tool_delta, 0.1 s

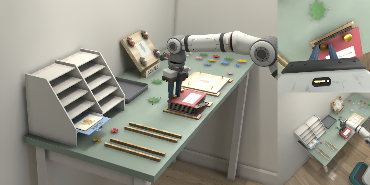R 173 760 1769, 0 100 0, 75 0 66, 31. Base. Camera 823, 1 39 92, 100 -3 0

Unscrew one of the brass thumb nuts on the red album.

R499499499500500512508
